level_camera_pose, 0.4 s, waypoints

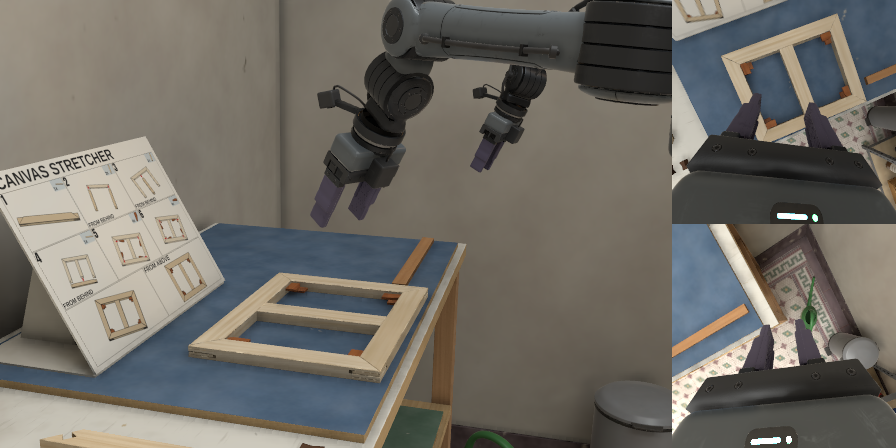R 330 278 1691, -35 91 24, 57 0 82, 32. L 8 241 1041, -34 87 37, 74 1 67, 61. Base. Camera 460, 0 24 97, 100 -1 0
R583569673465591524557500582032 L502560510466587537574501567061 B500500500

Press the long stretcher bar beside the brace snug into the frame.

R582569673465591524557500582032 L503559509464586536572500570063
